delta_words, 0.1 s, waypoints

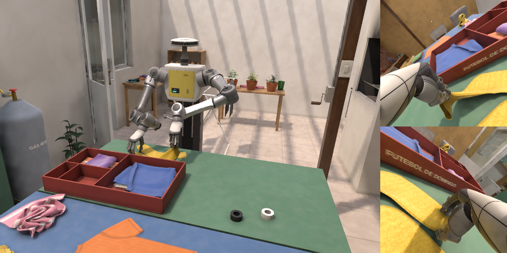R -339 775 1615, -3 100 -4, -63 -5 -77, 42, tips 14 22 134, 25 80 135, 6 80 135, -11 80 132. L -92 674 1507, -1 100 -9, 10 9 99, 0, tips 17 -44 134, 25 -50 134, 9 -55 137, -12 -52 131. Base. Camera 1595, 1 34 94, 100 -2 0

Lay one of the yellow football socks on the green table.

R left 1 down 2 tipaway 0 close 1t500500500i500500500m500500500r500499500 L right 0 ccw 1t504465482i494517491m496515492r500499500 B499501500
